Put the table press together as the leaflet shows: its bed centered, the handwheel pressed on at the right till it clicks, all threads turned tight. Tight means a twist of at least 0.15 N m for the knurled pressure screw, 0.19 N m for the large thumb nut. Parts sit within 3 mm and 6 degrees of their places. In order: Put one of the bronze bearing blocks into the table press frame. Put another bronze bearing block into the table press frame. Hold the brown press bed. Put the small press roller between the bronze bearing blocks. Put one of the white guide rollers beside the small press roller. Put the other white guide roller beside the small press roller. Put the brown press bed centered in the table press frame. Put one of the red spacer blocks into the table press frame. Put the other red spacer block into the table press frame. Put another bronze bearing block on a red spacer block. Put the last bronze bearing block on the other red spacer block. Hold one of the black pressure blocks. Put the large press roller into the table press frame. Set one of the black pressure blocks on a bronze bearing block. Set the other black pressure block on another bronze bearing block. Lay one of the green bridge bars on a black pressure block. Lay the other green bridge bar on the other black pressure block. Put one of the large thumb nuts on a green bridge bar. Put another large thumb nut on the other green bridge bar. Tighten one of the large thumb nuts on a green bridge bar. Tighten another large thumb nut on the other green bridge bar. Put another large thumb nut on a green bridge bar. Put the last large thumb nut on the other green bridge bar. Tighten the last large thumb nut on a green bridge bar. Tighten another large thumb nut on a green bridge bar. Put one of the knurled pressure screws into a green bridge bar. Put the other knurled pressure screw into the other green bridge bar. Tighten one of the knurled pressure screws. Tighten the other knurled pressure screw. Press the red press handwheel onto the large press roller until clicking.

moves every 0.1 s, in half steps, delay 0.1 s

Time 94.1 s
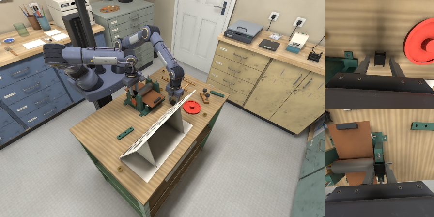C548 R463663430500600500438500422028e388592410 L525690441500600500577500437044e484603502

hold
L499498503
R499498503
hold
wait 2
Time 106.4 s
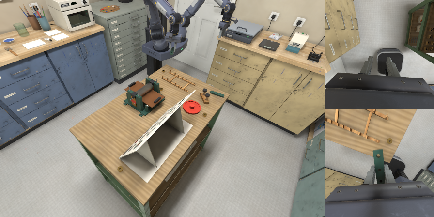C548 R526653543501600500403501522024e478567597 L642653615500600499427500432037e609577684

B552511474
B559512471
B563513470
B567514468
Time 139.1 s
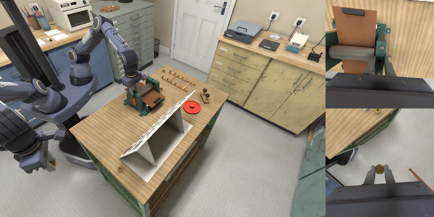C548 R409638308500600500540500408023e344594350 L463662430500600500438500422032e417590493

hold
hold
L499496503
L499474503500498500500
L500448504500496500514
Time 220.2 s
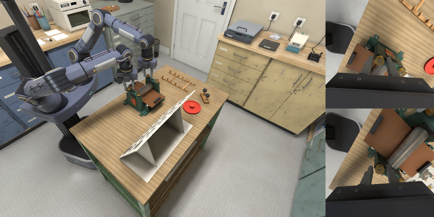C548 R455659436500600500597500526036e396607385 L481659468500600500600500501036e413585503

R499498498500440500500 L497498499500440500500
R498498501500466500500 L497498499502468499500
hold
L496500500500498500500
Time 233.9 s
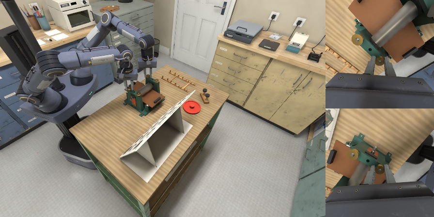C548 R455659436500600500400500504024e389592396 L481659468500600500400500495024e421593518

R498498501500550500500 L496498502500554500490
R497498499500522500500 L498498501
R497498499
hold
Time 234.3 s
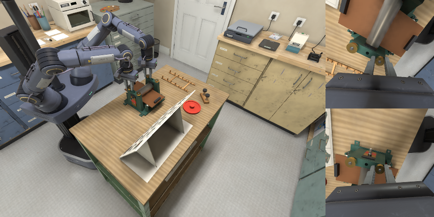C548 R455659436500600500405500533024e388591397 L481659468500600500403500526025e421594518

hold
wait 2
R497498499500502500512 L497498499500502500511
hold
hold
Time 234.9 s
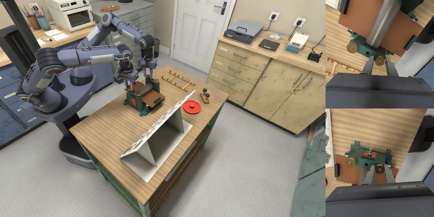C548 R455659436500600500406500533024e388591397 L481659468500600500404500526036e421594518

hold
hold
hold
R497486499
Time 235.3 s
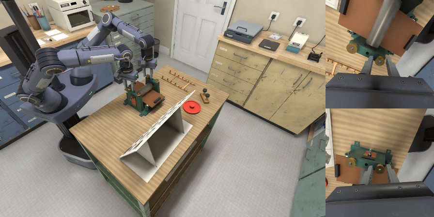C548 R455659436499600500406500534036e388591397 L481659468500600500404500527036e421594518

R497466499
R492452488499496498500 L498486501
R484452466499490498500 L498464501
R472458440500484500500e469484457 L497438499499496498500
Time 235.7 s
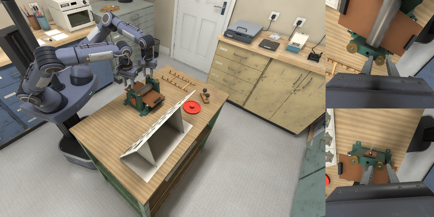C548 R455652434500600500405500531036e384588396 L481657468500600500404500527036e421593518

R465466422501482502500e460484444 L496422497500492500500
R460470406500480500500e450480442 L496422497500490500500
R458474403500480500500e445480444 L497438499500492500500
R456478404500480500500 L496460502
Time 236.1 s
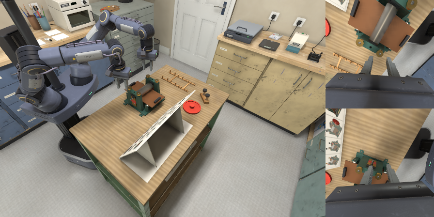C548 R447645417500600500402500518036e373583384 L481642468500600500402500521036e419591515

R458480407500480500500 L498484501500498500500
R459480409498480501500
R460480411499480503500
R467484427501484502500
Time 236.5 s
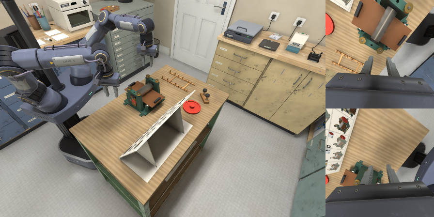C548 R438640396500600500400500503036e361580376 L481638468500600500402500520036e419590514

R473488444500488500500
R482492467
hold
R499498498
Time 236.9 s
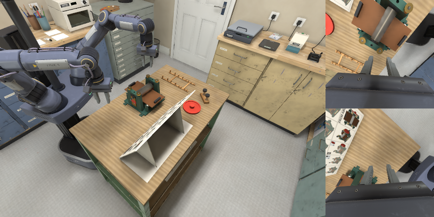C548 R434638386500600500400500495036e356579374 L481639468500600500402500520036e419590514

hold
R498498501
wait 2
R496500502500498500500
hold
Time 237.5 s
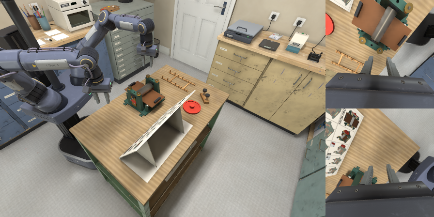C548 R434638386500600500400500495036e356579374 L481639468500600500402500520036e419590514

R498498501500500500500
hold
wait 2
B500502499
B500506497
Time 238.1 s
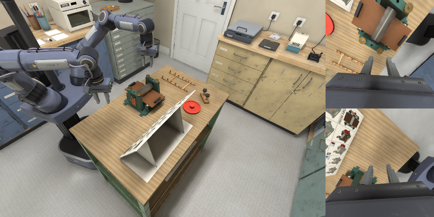C548 R434638386500600500400500495036e356579374 L481639468500600500402500520036e419590515

B500510495
B499514493
B499518490
L496498502 B499522488
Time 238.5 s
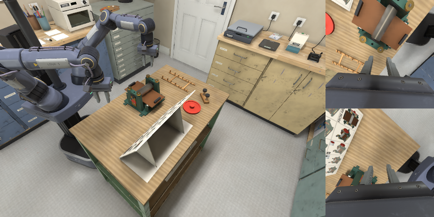C548 R434638389500600500400500497036e356579379 L482639470500600500402500521036e421590518

B500526486
B499530484
B499533483
B499536481
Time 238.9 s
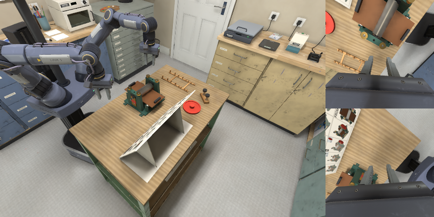C548 R433638395500600500400500501036e355579390 L486639474500600500403500526036e427590526

B500540478
B499544476
B499547475
B499551473
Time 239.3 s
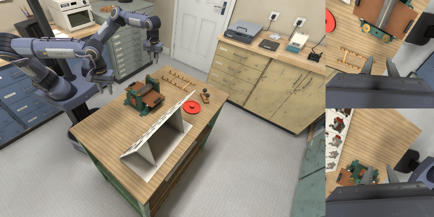C548 R434638406500600500400500508036e355579406 L491639480500600500405500532036e437590536

B499554472
B499556471
B500560468
B500561467
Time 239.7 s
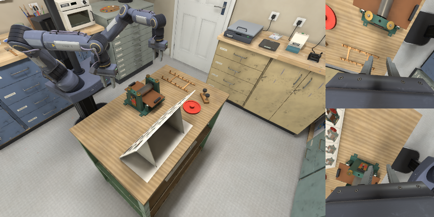C548 R435638419500600500401500517036e357579427 L499638489500600500408500540036e450590550

B500563466
B499567464
B499567464
B500568464
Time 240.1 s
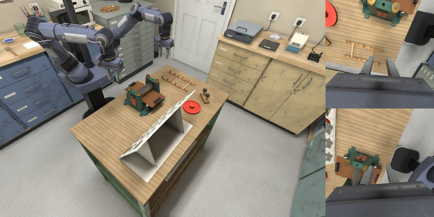C548 R438638435500600500404500527036e361579451 L509639498500600500413500550036e467590563

B500572462
B500573461
B500575460
R500498504 B499574461
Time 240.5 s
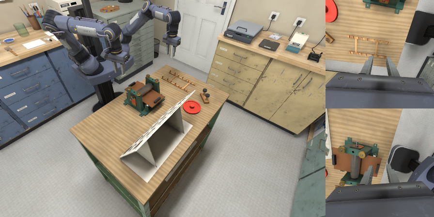C548 R444638452500600500407500538036e370579477 L521639506500600500420500559036e487590576

B499576459
B500575459
B500575460
B500577459
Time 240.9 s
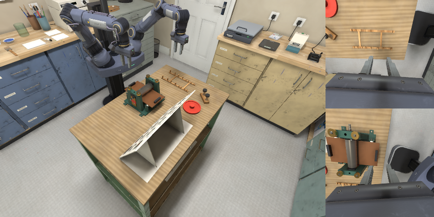C548 R451638469500600500413500549036e381579503 L535638513500600500427500569036e510590587

B500577459
B500574461
B500574461
B500574460
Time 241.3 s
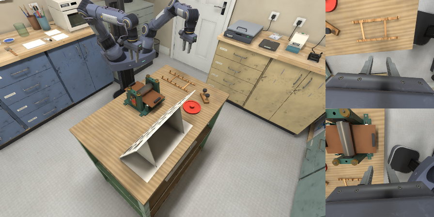C548 R462638485500600500419500559036e396579527 L550639519500600500436500577036e534590595

B500574460
B499571462
B499572462
B500569463
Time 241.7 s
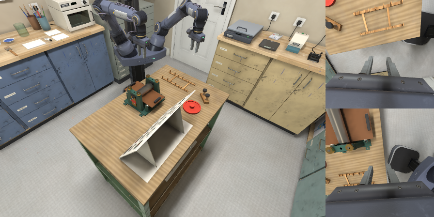C548 R473638499500600500427500568036e412579549 L564639522500600500446500584036e557590600

B500568464
B499564466
B499564466
B500561467
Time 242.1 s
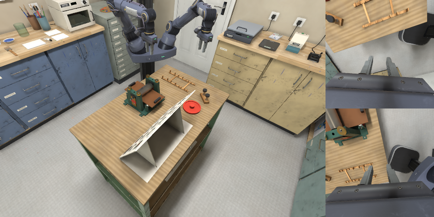C548 R484638511500600500435500576036e429579567 L578639524500600500455500589036e579590602

B500557470
B499556470
B499552472
B499549473
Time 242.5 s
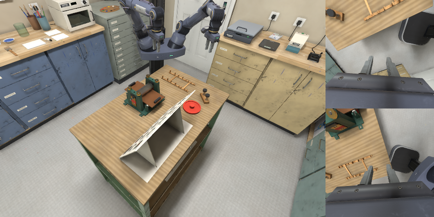C548 R496638520500600500442500581036e445579580 L590639524500600500464500593036e597590602

B499546476
B499543478
B500540479
B500535481
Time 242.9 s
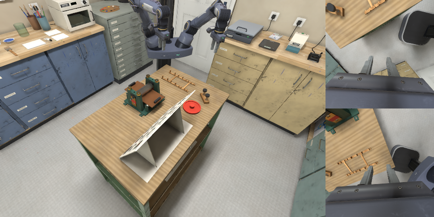C548 R505638527500600500448500585036e459579590 L599639524500600500471500596036e612590601

B499531483
B499528485
B499525487
B499520489
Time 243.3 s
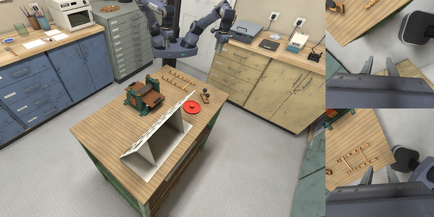C548 R511638531500600500452500588036e468579596 L605638523500600500475500597036e621590599

B500516491
B500512493
B500508496
B500504498
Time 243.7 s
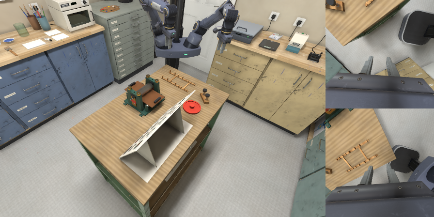C548 R515638532500600500455500589036e472579598 L608639522500600500478500597036e626590598

hold
hold
hold
hold
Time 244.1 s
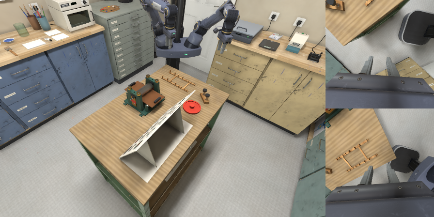C548 R515638532500600500455500589036e472579598 L608638522500600500478500598036e626590598

B501501500
B505504500
B513509500
B522516500
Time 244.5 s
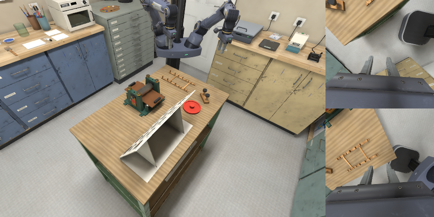C548 R516638531500600500455500589036e474579596 L610638521500600500478500598036e628590596

B530523499
B537528499
B543532499
B548535500
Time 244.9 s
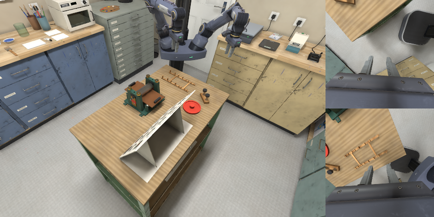C548 R530638516500600500455500589036e487579582 L624639506500600500478500598036e641591582

B551537499
B553539499
B554540499
B553539500
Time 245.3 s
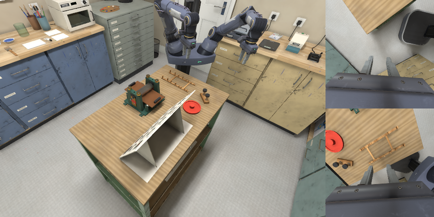C548 R549638495500600500455500589036e507579561 L643638485500600500478500598036e661590561

B550537500
B546534499
B542531499
B536526499
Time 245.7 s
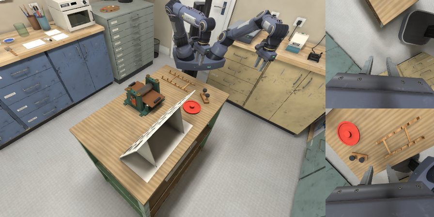C548 R566638477500600500455500589036e524579543 L660639467500600500479500598036e678590543

B528521500
B519514500
B509507500
hold
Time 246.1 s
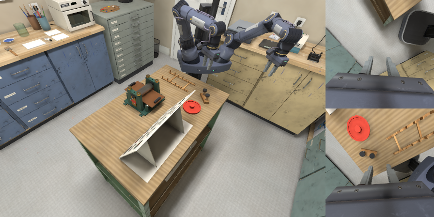C548 R574638469500600500455500589036e531578535 L668639458500600500479500598036e685590535

hold
hold
hold
hold
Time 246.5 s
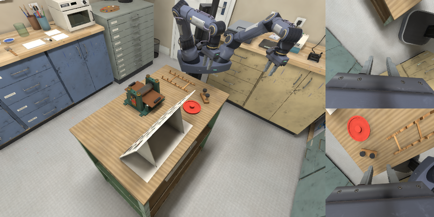C548 R574638469500600500455500589036e531579535 L667639458500600500479500598036e685590534

hold
hold
R502508495500486500514
R507520486500470500500
R510530475500456500500
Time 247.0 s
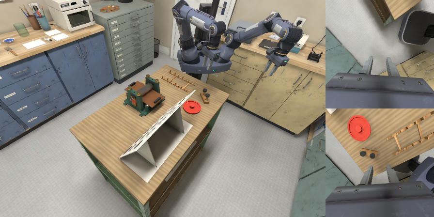C548 R574640468500600500449500586037e531580533 L667638459500600500479500598036e685590534

R513536472500446500500
R514540469500440500500
R513542467499436498500
R513540467499436498500
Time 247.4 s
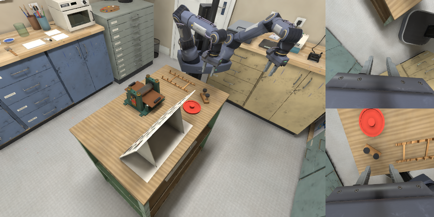C548 R577648461500600501419499558050e533586525 L667639458500600500479500598036e685590534

R515542466498436501500e505540455
R515542466498436501500
R515542466499436498500
R512540470499442498500
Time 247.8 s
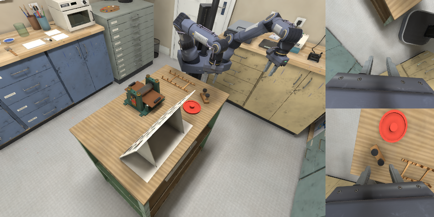C548 R580657453500600500401500513050e534594516 L667639458500600500479500598036e685590534

R510540475500450500500
R506540484500468500500
R504538494
R500524500
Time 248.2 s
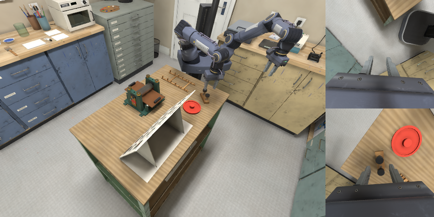C548 R582666448500600501401501483050e535600511 L667639458500600500479500598036e685590535

hold
hold
hold
R499514503498500501500
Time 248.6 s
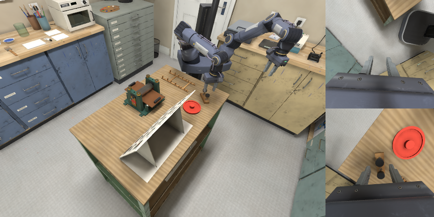C548 R582669448500600501401500483050e535600511 L667638459500600500479500598036e685590535

R501530502
R501536502e497520488
R501534502
R499530503
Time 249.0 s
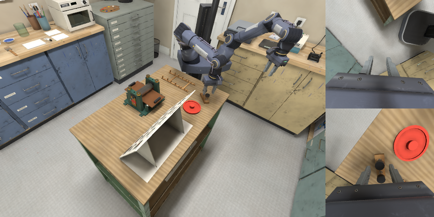C548 R582676448500600500401500483050e534603509 L667639458500600500479500598036e685590534

R499524503500500500469
R499514503
R501506502
hold
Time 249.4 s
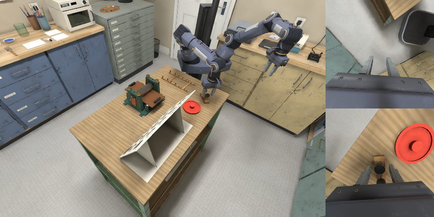C548 R582680448500600500401500483036e534604508 L667638458500600500479500598036e685590534

hold
hold
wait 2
R498474501 L478506504500492500514
R495448503500496500500 L453512505500484500500
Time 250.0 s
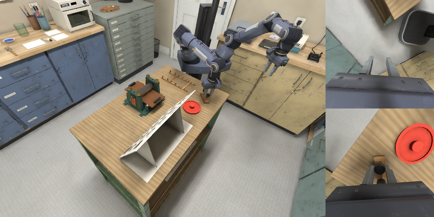C548 R582679448500600500401500483029e534603509 L667639458500600500478500597036e685590534

R474434510500484500500 L431518504500478500500
R450434520500474500500 L415522503500474500500
R428434526500468500500 L404526504500470500500
R418434528500464500500e446472546 L401526505500468500500
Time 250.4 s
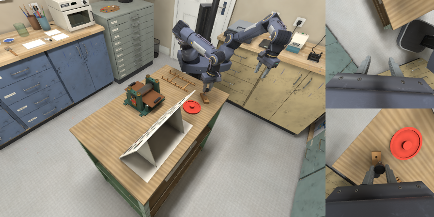C548 R574666451500600500405500469029e528596516 L651643459500600500461500592050e678590532

R414438530500464500500e447476547 L402526505500466500500
R413440531500464500500e453476551 L402526505498466501500
R413442531500464500500e461478552 L402526505498468501500
R413442531501462502500e464480550 L402526505500468500500
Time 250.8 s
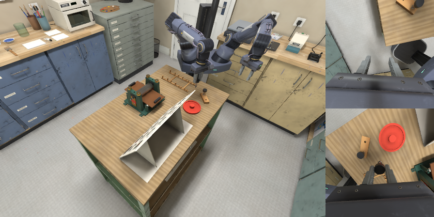C548 R556652457501600499417500445029e517590528 L629649460500600500439500579050e667591527

R414444530501464502500 L402528505500468500500
R421446529500468500500 L400528504500468500500
R441458524500474500500 L402526505498468501500
R459470515501482502500 L402526505498466501500
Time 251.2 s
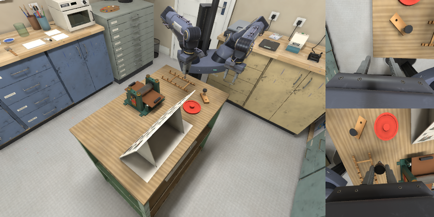C548 R538641463501600499433500425029e512586539 L607656460501600500422500562050e652595523

R480484509501490502500 L404526504498466501500
L409526504501470502500
L418526506501474502500
L436526504498478501500
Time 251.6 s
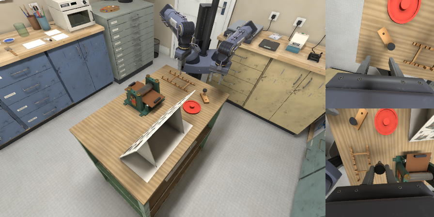C548 R534638464500600500438500421029e512586540 L586662461500600501409500542050e636602520

L463528502498488501500
L487532502e493520490
L501522502e505512491
Le503506496
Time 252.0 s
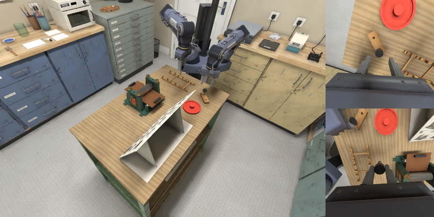C548 R534638464500600500438500421029e512586540 L579668461500600500406500535050e632606519

hold
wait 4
R504498503 L504498503
hold
hold
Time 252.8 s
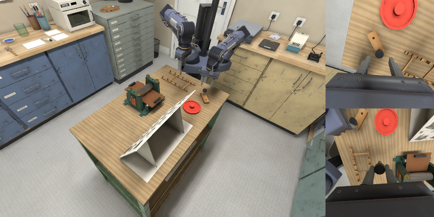C548 R534638464500600500438500421029e512586540 L580668461500600500406500535050e633606519

hold
L504514503
L504530503
L504538503
L503536501
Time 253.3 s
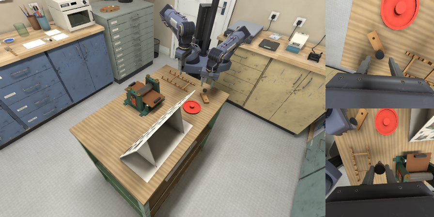C548 R534638464500600500438500421029e512586540 L580673461500600500406500535050e633607518

L503530501
L501524502500498500469
L502516504
hold
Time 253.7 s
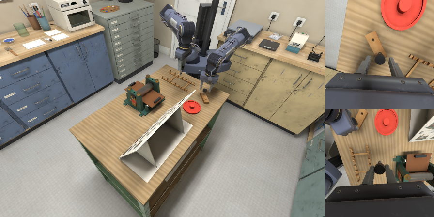C548 R534638464500600500438500421029e512586540 L580679461500600500406500534050e633609517

hold
hold
hold
hold
